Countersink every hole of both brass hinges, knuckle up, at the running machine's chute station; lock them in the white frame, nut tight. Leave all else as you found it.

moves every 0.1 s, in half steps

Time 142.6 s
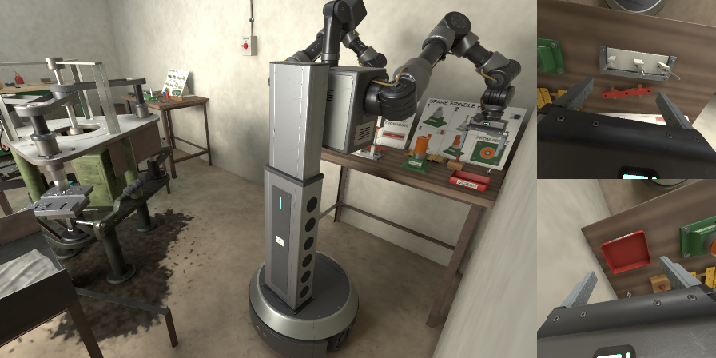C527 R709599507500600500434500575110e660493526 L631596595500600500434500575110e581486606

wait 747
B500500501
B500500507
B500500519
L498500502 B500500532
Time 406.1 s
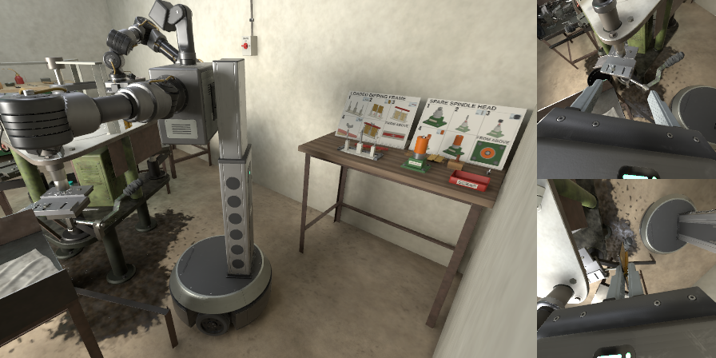C527 R333574572500600499600500494008e347489631 L310586470456563564590536526080e387537383

hold
hold
hold
hold
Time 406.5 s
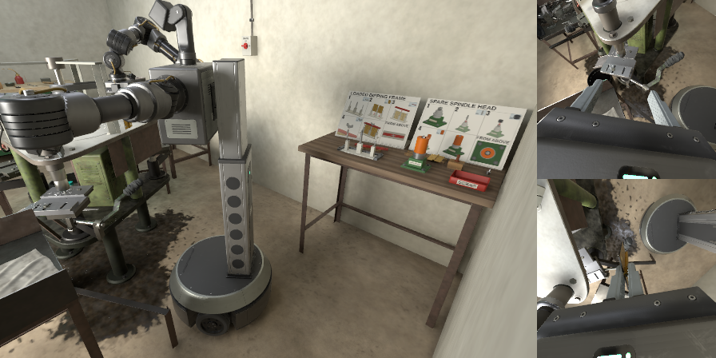C527 R333574572500600499600500494008e347489631 L310586470456563564590536526080e387537383

hold
hold
hold
hold
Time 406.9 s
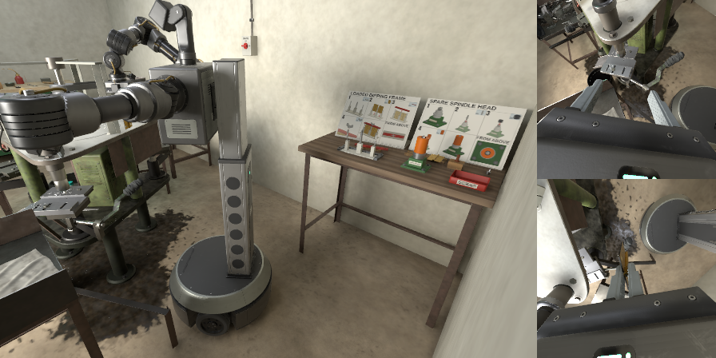C527 R333574572500600499600500494008e347489631 L310586470456563564590536526080e387537383

hold
hold
hold
hold
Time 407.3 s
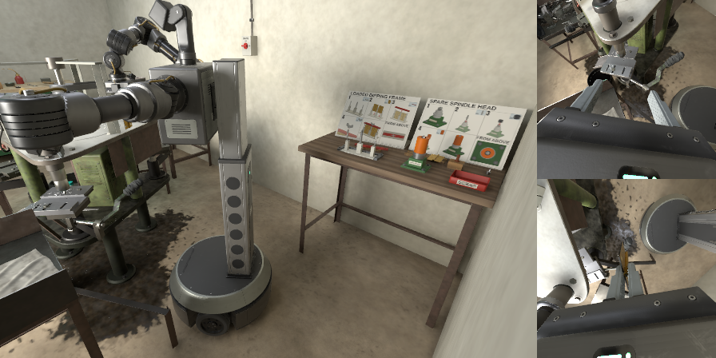C527 R333574572500600499600500494008e347489631 L310586470456563564590536526080e387537383

hold
hold
hold
hold
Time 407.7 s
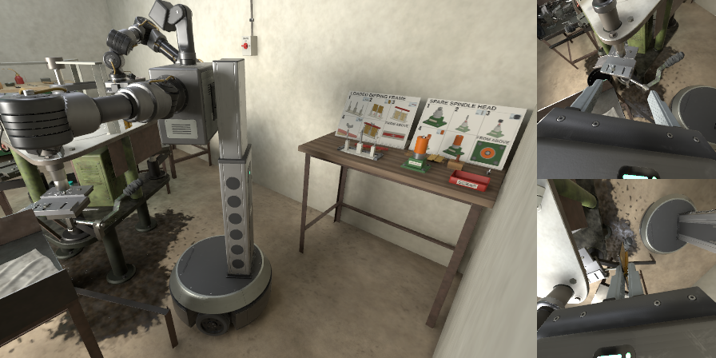C527 R333574572500600499600500494008e347489631 L310586470456563564590536526080e387537383

hold
hold
hold
hold
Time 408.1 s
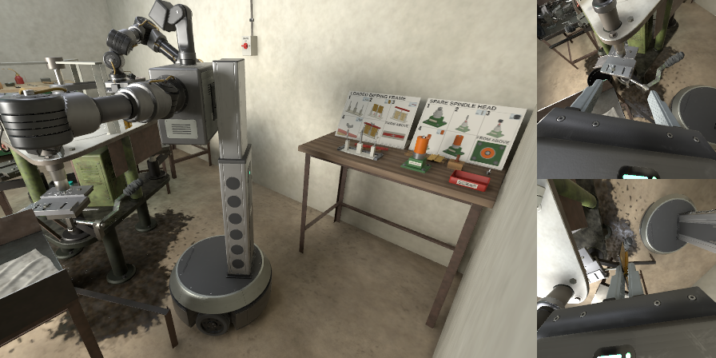C527 R333574572500600499600500494008e347489631 L310586470456563564590536526080e387537383

hold
hold
hold
hold
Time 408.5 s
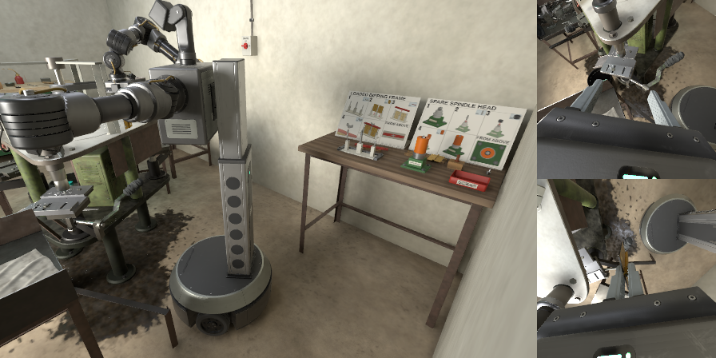C527 R333574572500600499600500494008e347489631 L310586470456563564590536526080e387537383

hold
hold
hold
hold
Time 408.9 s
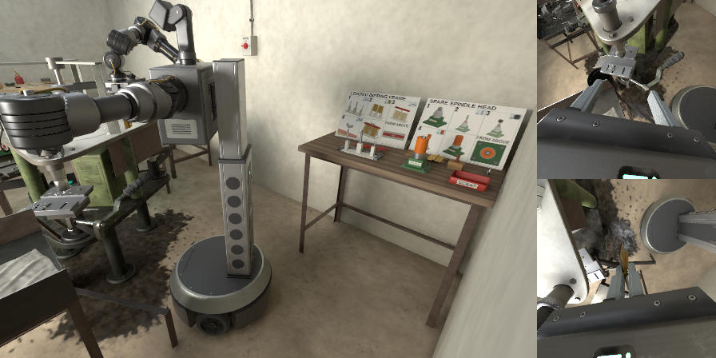C527 R333574572500600499600500494008e347489631 L310586470456563564590536526080e387537383

hold
hold
hold
hold
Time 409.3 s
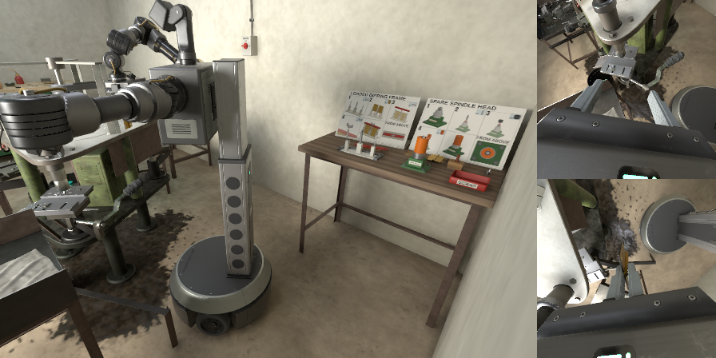C527 R333574572500600499600500494008e347489631 L310586470456563564590536526080e387537383

hold
hold
hold
hold
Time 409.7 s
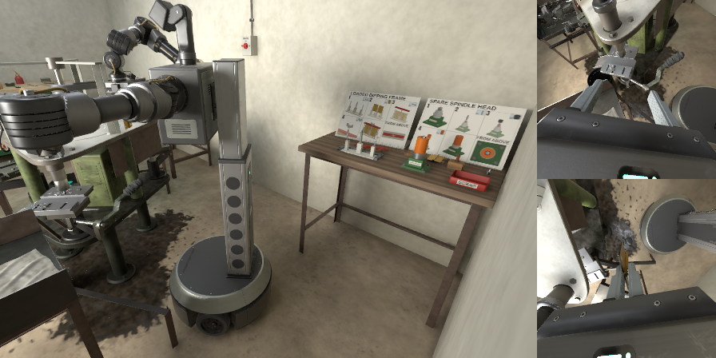C527 R333574572500600499600500494008e347489631 L310586470456563564590536526080e387537383

hold
hold
hold
hold
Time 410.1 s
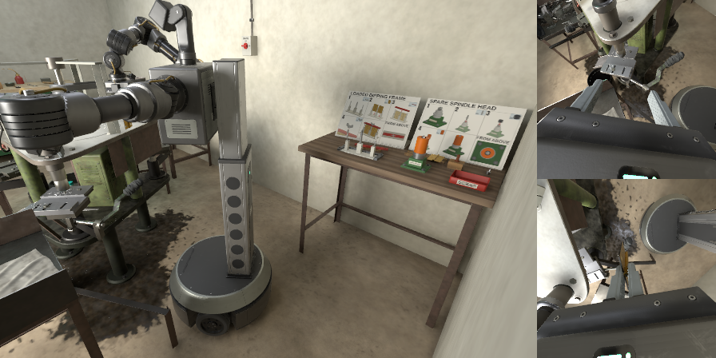C527 R333574572500600499600500494008e347489631 L310586470456563564590536526080e387537383

hold
hold
hold
hold
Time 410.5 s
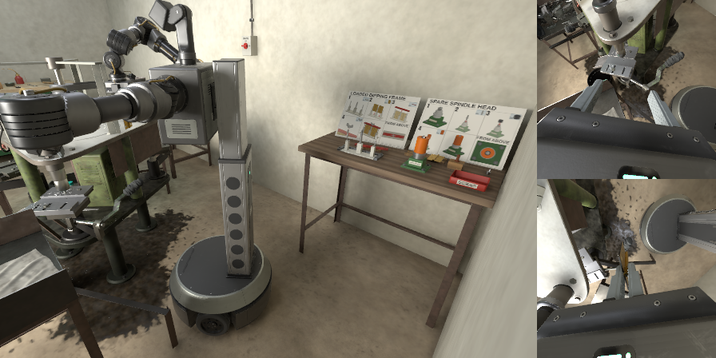C527 R333574572500600499600500494008e347489631 L310586470456563564590536526080e387537383

hold
hold
hold
hold
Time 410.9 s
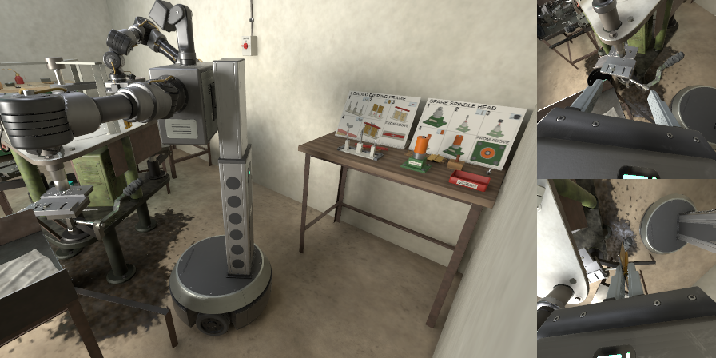C527 R333574572500600499600500494008e347489631 L310586470456563564590536526080e387537383

hold
hold
hold
hold
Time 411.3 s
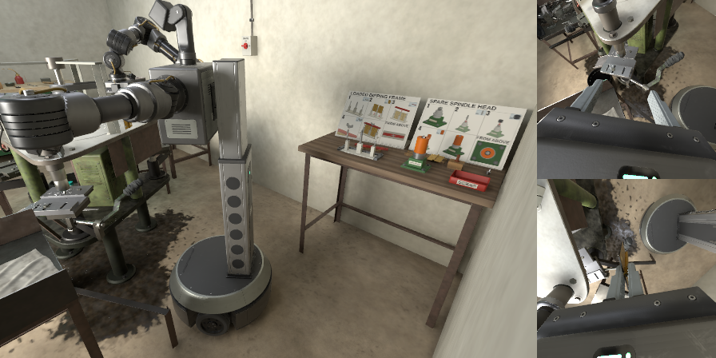C527 R333574572500600499600500494008e347489631 L310586470456563564590536526080e387537383

hold
hold
hold
hold
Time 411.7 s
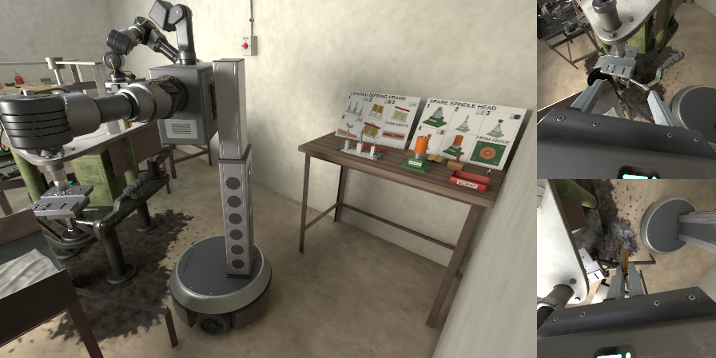C527 R333574572500600499600500494008e347489631 L310586470456563564590536526080e387537383

hold
hold
hold
hold
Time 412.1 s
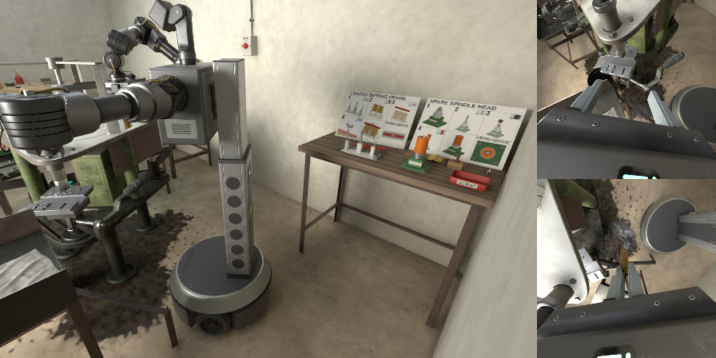C527 R333574572500600499600500494008e347489631 L310586470456563564590536526080e387537383

hold
hold
hold
hold
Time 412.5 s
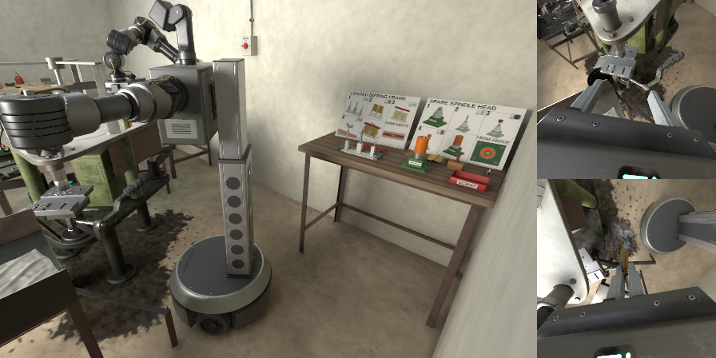C527 R333574572500600499600500494008e347489631 L310586470456563564590536526080e387537383

hold
hold
hold
hold
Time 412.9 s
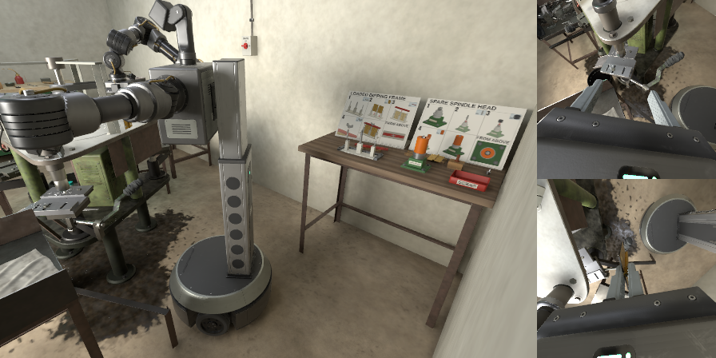C527 R333574572500600499600500494008e347489631 L310586470456563564590536526080e387537383

hold
hold
hold
hold
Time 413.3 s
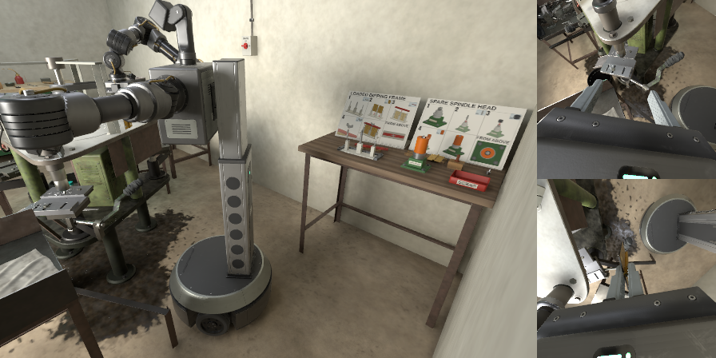C527 R333574572500600499600500494008e347489631 L310586470456563564590536526080e387537383

hold
hold
hold
hold
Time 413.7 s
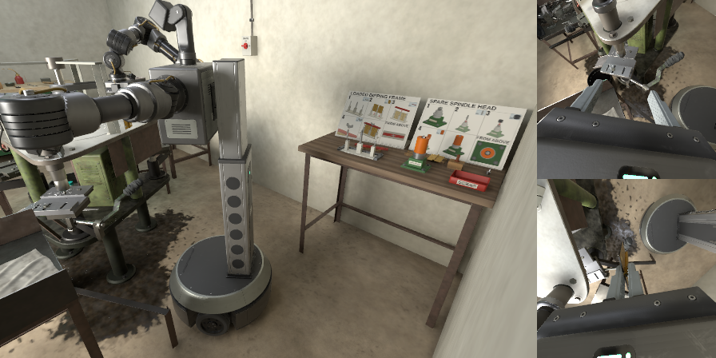C527 R333574572500600499600500494008e347489631 L310586470456563564590536526080e387537383

hold
hold
hold
hold
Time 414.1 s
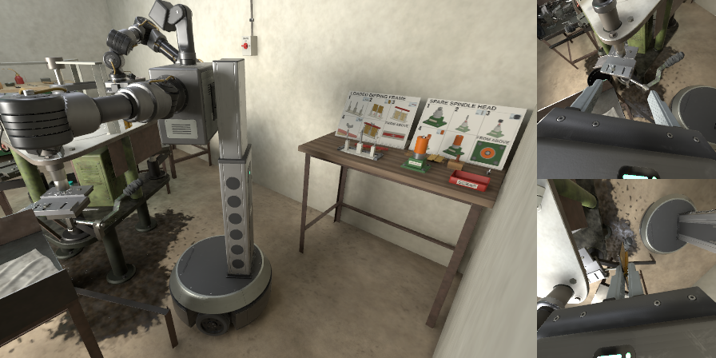C527 R333574572500600499600500494008e347489631 L310586470456563564590536526080e387537383

hold
hold
hold
hold
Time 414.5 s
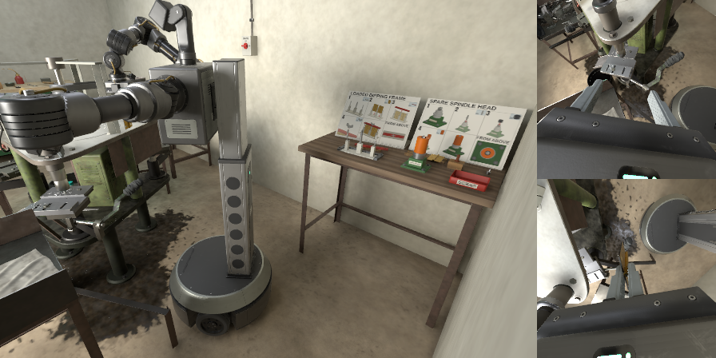C527 R333574572500600499600500494008e347489631 L310586470456563564590536526080e387537383

hold
hold
hold
hold
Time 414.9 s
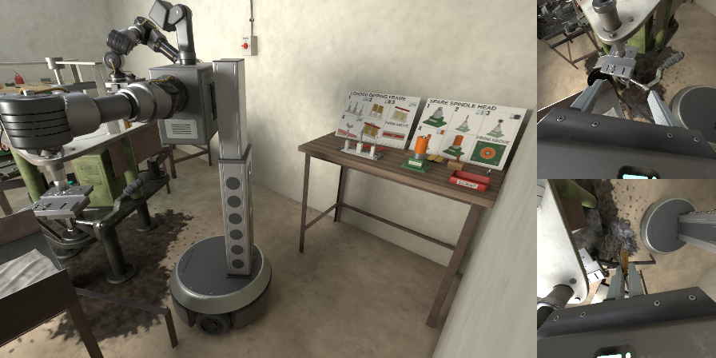C527 R333574572500600499600500494008e347489631 L310586470456563564590536526080e387537383

hold
hold
hold
B497500501
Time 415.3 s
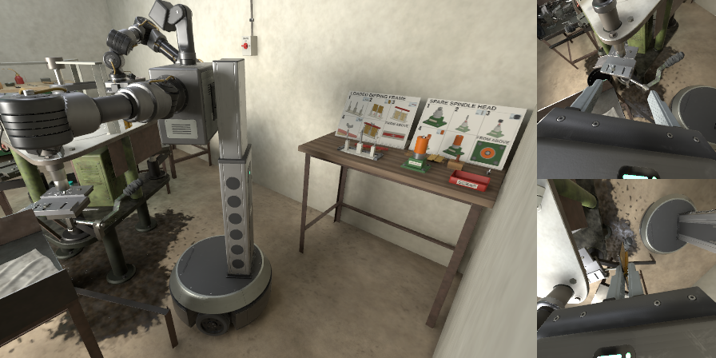C527 R333574572500600499600500494008e347489631 L310586470456563564590536526080e387537383

B489500502
B478500504
B467500507
B457500509
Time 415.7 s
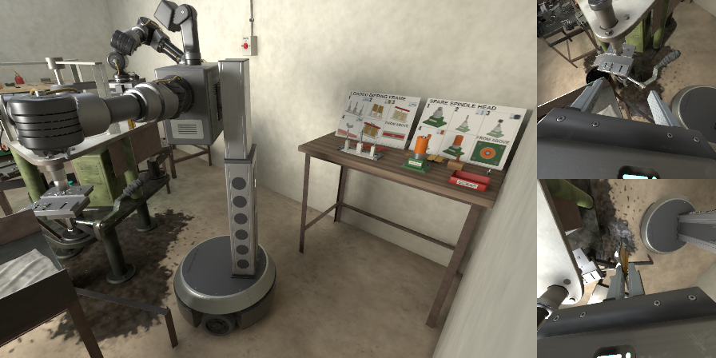C527 R340574571500600499600500495008e354489630 L318587468456564563590535527080e397537383

B449499511
B443499512
B437499512
B432499511
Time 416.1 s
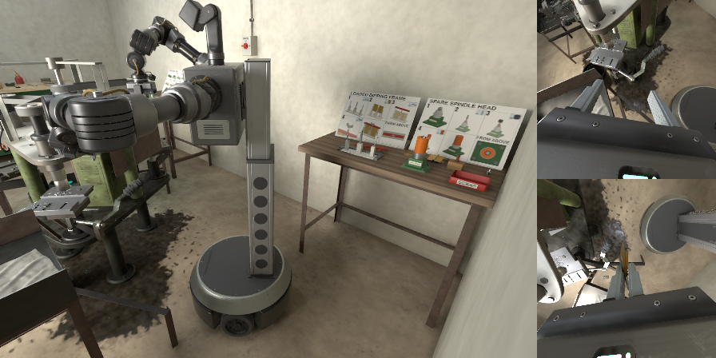C527 R363574566500600499600500499008e375489626 L345587463454563562589536530080e426537380

B431499513
B430499514
B430499514
B433499513
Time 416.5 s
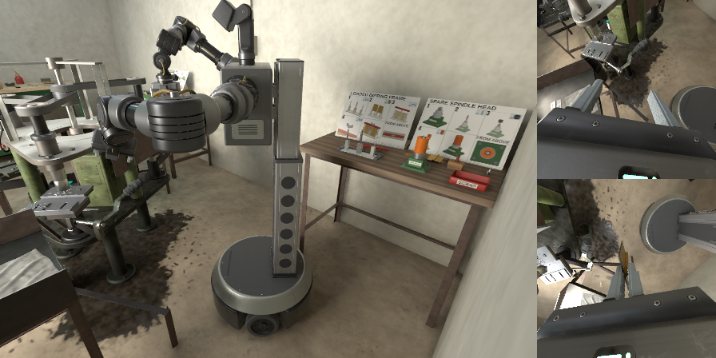C527 R391574562500600499600500503008e400489623 L377586459451563560587536534080e461537379

B438499512
B445500510
B452500509
B460500508
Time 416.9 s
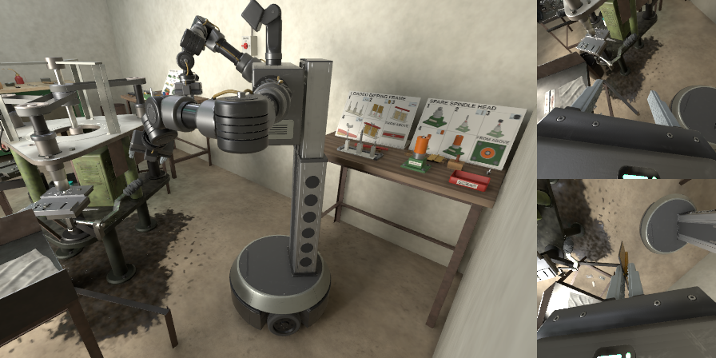C527 R415573560500600499600500506008e422489621 L404586456449563558586536536080e490537379

B471500507
B481500504
B491500502
B498500498
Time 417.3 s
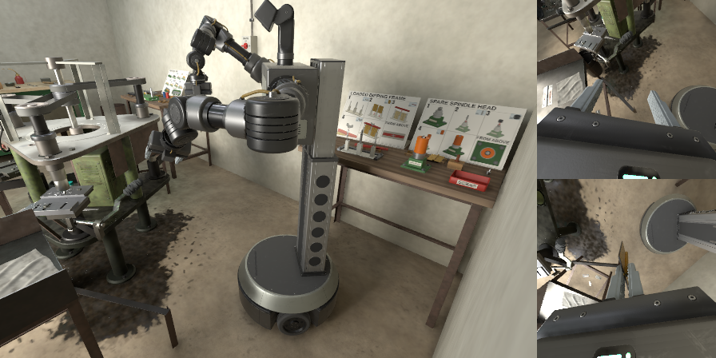C527 R424573559499600499600501507008e430489620 L414586455448563558585536537080e501537379

B501500494
B501500488
B500500483
B500500477
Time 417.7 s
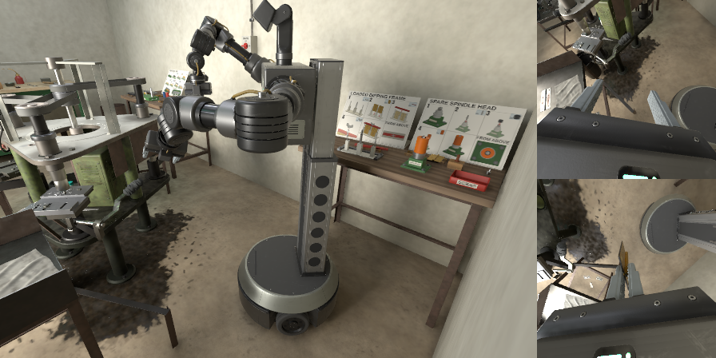C527 R424574562500600500600500504008e432489623 L411586459450563559587536535080e496537380

R502498502 B500500472
L498500502 B500500467
B500500462
L500500502 B500500457
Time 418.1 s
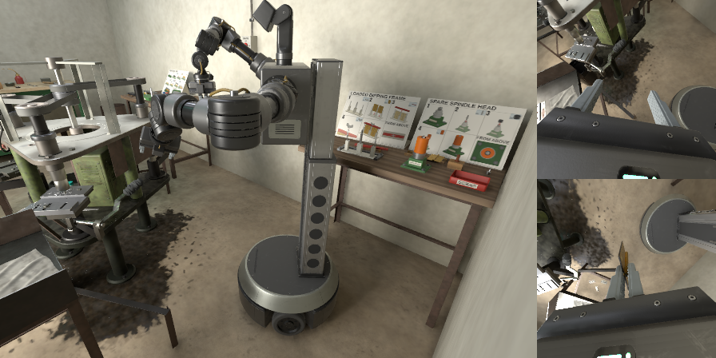C527 R426574572500600499600500495008e440489631 L404586470456563564590536527080e481537384

B500500453
B500500449
L500500502 B500500445
R500500502 B500500440
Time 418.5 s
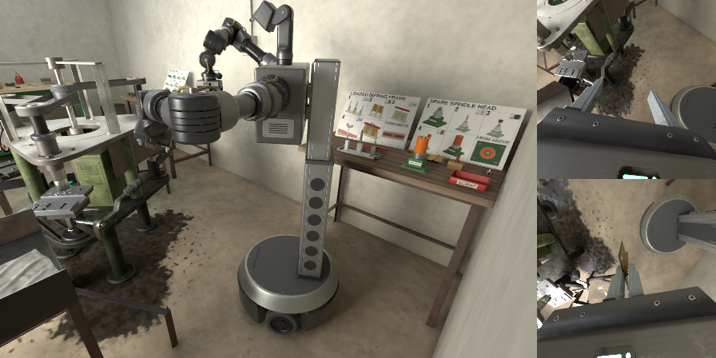C527 R432574586500600499598500480008e455489643 L395586489466563569592536513080e459537392

B500500436
L500498502 B500500433
B500500429
R502498500 B500500426
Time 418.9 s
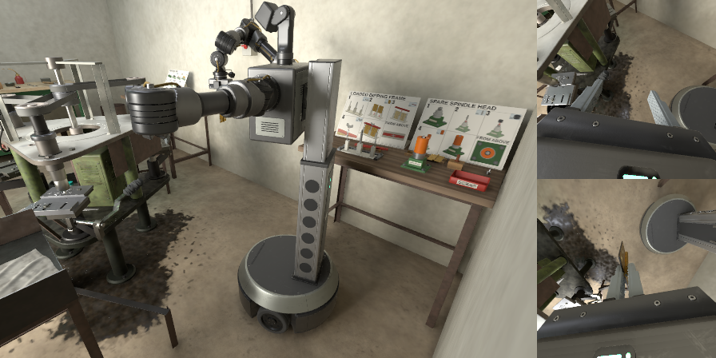C527 R443574604500600500592500462008e476489656 L388586516480563575593536495080e432537409

L500500500500502500500 B500500423
B500500421
R502498502502502500500 B500500418
B500500415
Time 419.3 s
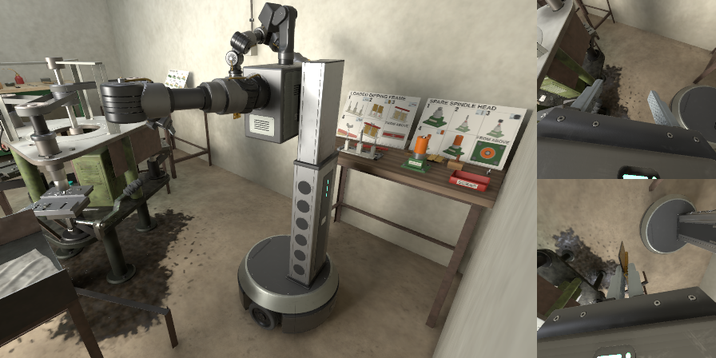C527 R458574620500600500583500444008e504489664 L386586544496563577590536476080e404537434

R502498500500500500500 B500500414
L502498500 B500500412
B500500412
B500500410
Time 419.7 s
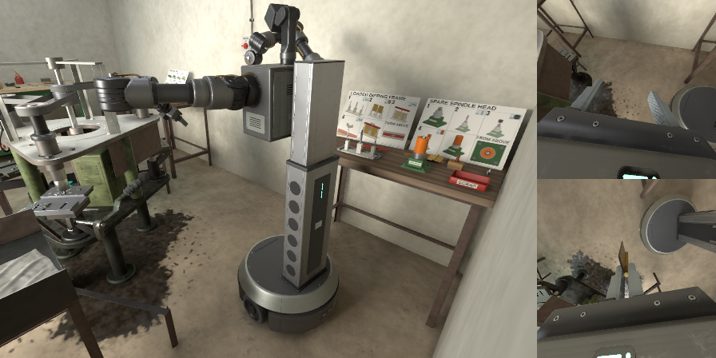C527 R481574635500600500566500425008e537489666 L392586579515563576581536454080e382537469

B500500410
L502500500 B500500410
B500500410
B500500412
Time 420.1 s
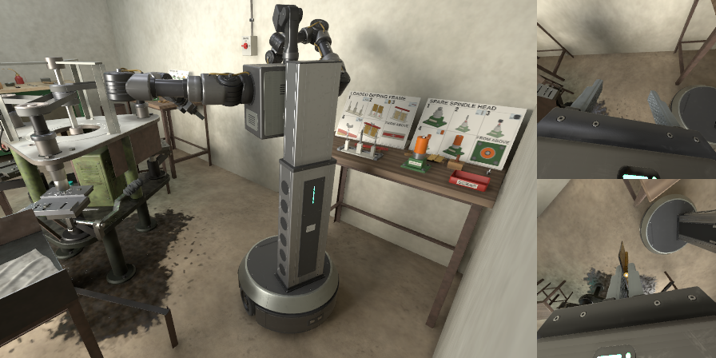C527 R511574644500600500541500409008e570489659 L410586617537563568564536432080e368537510

B500500411
B500500411
B500500412
B500500416
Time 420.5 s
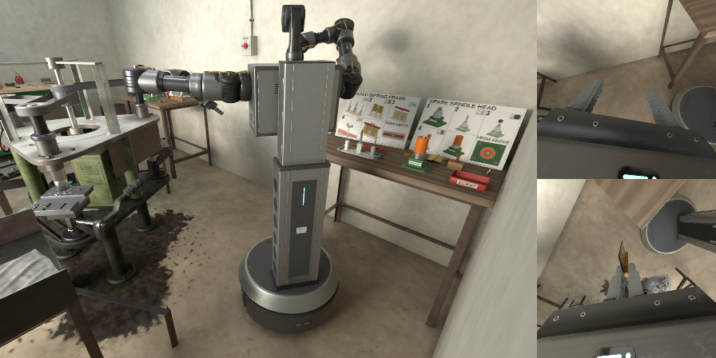C527 R538574645500600500516500401008e599489645 L434586645553563556545536418080e366537551

B500500417
B500500419
B500500421
B500500424
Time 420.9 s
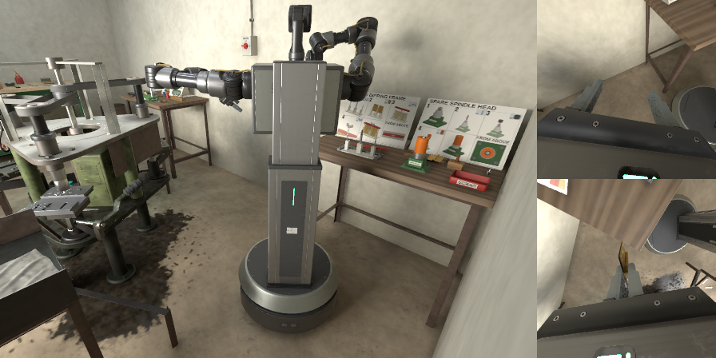C527 R563574640500600500493500400008e622489625 L461586664565563542524536410080e374537589

B500500427
B500500431
L498498498 B500500435
B500500438
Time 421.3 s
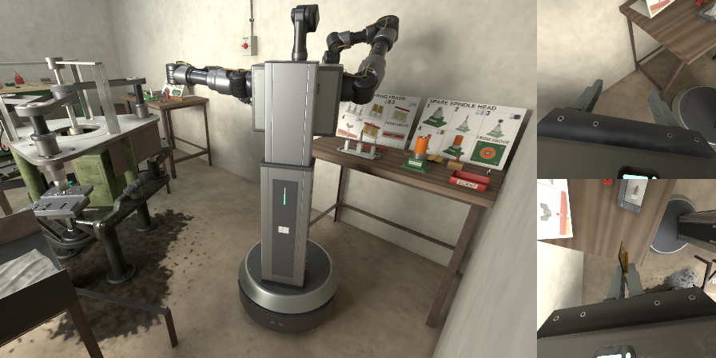C527 R583574630500600500473500404008e637489604 L488586675572563528505536407080e387537619

B500500443
B500500448
B500500451
R498500500 B500500455
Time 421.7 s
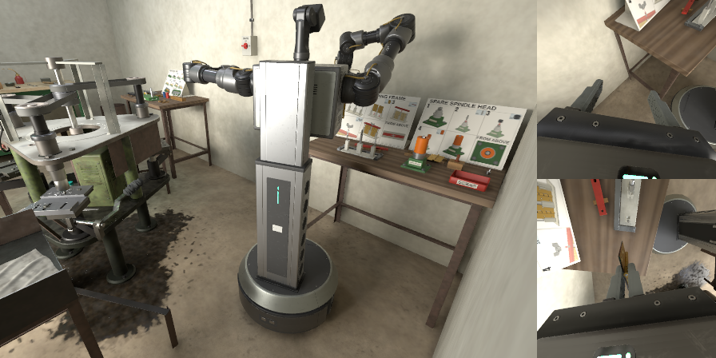C527 R595574622500600500459500409008e646489586 L508586679575563518492536407080e401537640

L498500500 B500500460
B500500465
B500500470
R498498500 L498500498 B500500475
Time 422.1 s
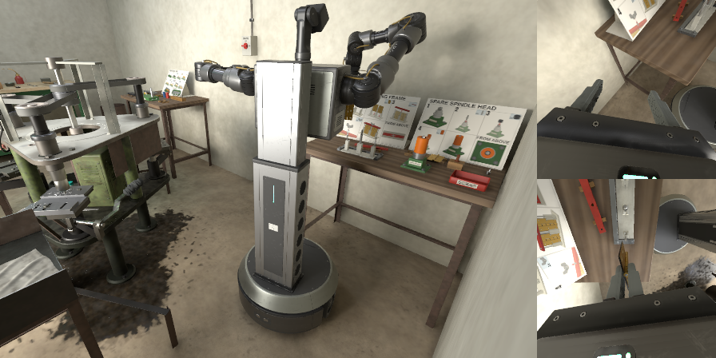C527 R605574613500600500448500414008e650489573 L525586681577563508481536409080e413537653

B500500481
B500500485
L498500500500498500500 B500500490
hold
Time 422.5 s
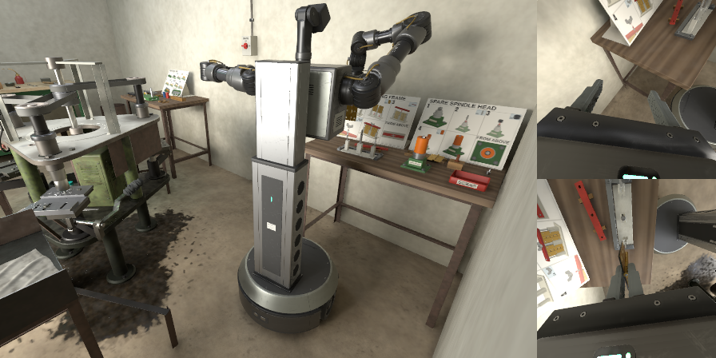C527 R608574609500600500444500417008e652489568 L531586681577563505477536409080e418537658

hold
R498498500
hold
hold
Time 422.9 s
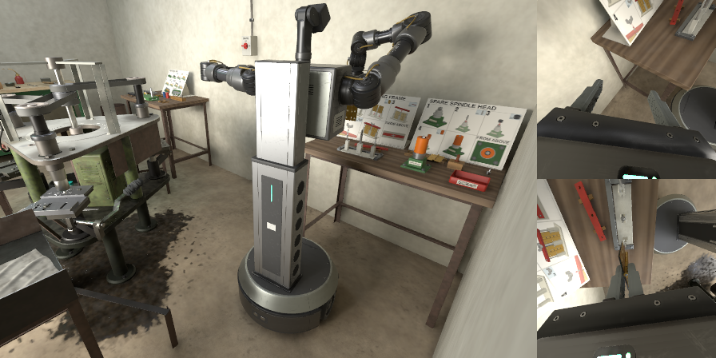C527 R608574609500600500444500417008e652489568 L531586681577563506477536409080e418537658

hold
hold
hold
hold
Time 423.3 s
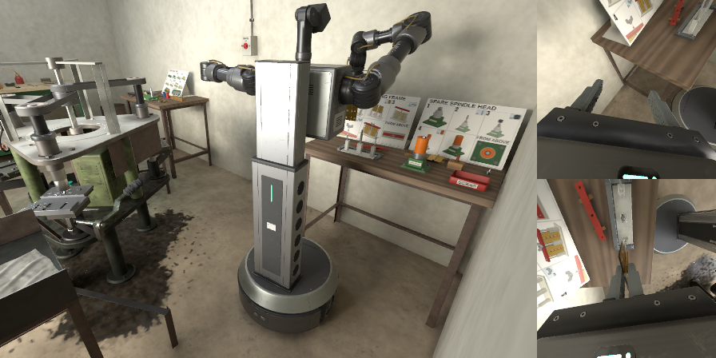C527 R608574610500600500444500417008e652489568 L531586681577563506477536409080e418537658

hold
R502500498
R507506493500504500500
R515514487500510500500
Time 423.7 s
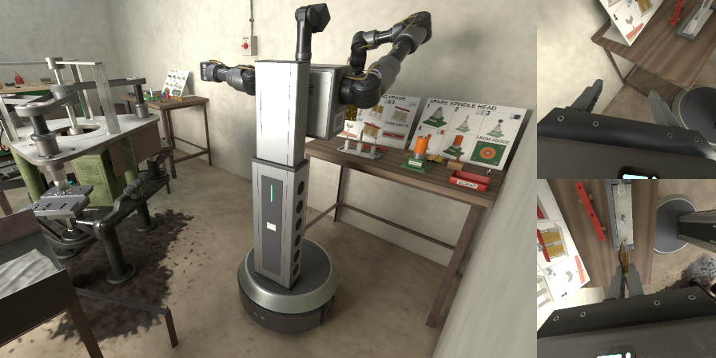C527 R608574609500600500444500417008e652489568 L531586681577563506477536409080e418537658

R522524480500516500500
R528528475500520500500
R526526477500518500500
R518518482498514500500
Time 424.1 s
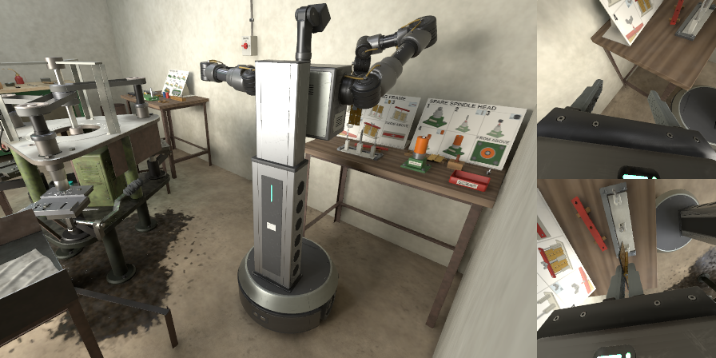C527 R613579605500600501434500425008e657493565 L531586681577563506477536409080e418537658

R509510489
hold
hold
hold
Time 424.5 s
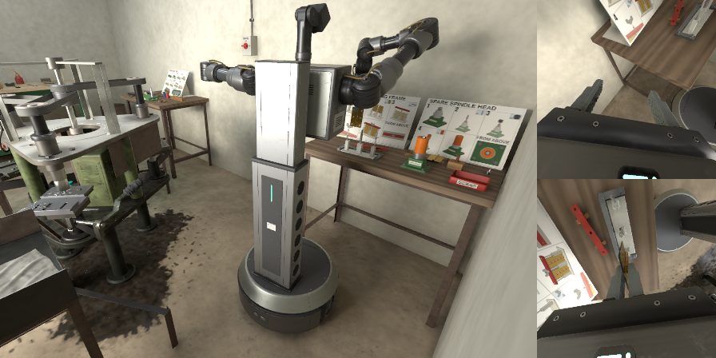C527 R614581604500600500432500427008e659494564 L531586681577563506477536409080e418537658

hold
hold
hold
hold
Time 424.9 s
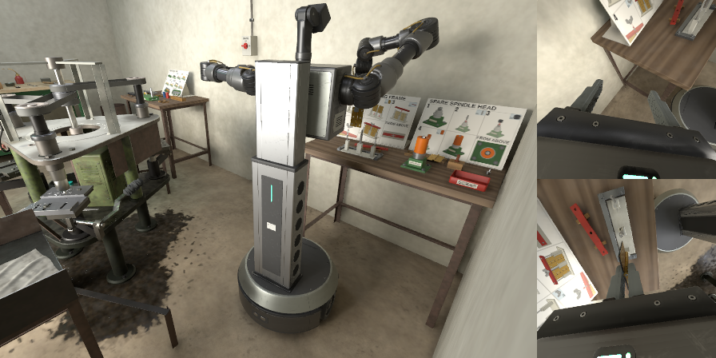C527 R614581604500600500432500427008e659494564 L531586681577563506477536409080e418537658

hold
hold
hold
hold
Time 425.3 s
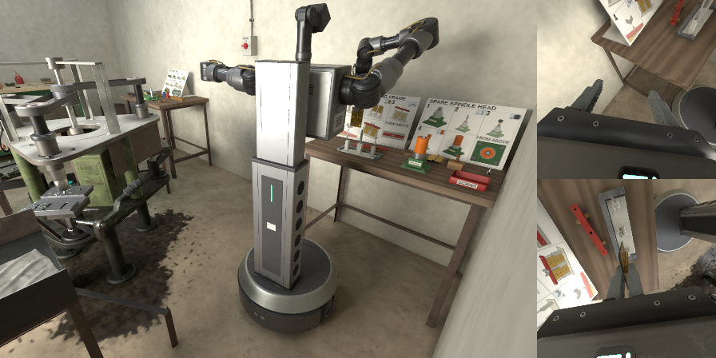C527 R614581604500600500432500427008e659494564 L531586681577563506477536409080e418537658

hold
hold
hold
hold
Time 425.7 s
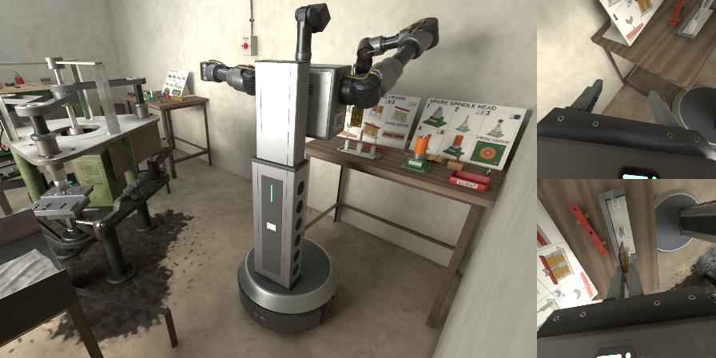C527 R614581604500600500432500427008e659494564 L531586681577563506477536409080e418537658

hold
R500516500
R502536500
R502558498502500498500
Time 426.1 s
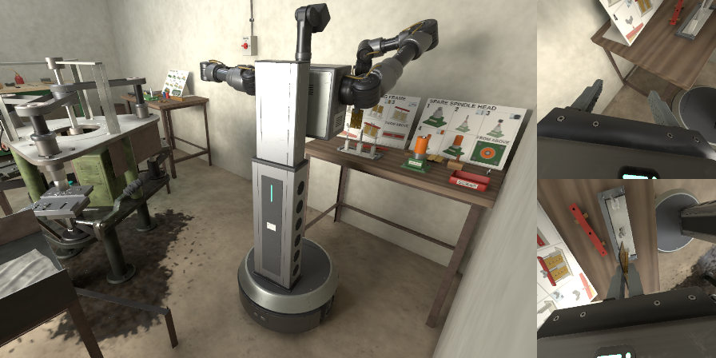C527 R614584604500600500432500427008e659496566 L531586680577563506477536409080e418537658

R502570498
R502572498e507546527
R502566498e506544524
R500556498e506538520
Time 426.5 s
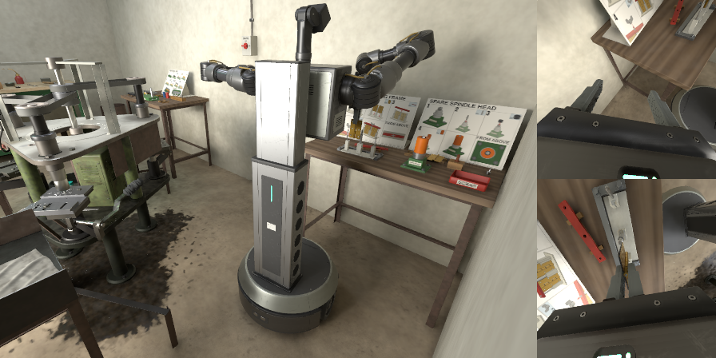C527 R615596604501600500432501427008e661505571 L531586681577563506477536409080e418537658

R500550498e504538520
R500548500e504536518
R500548500e506536516
R500544500e503534514
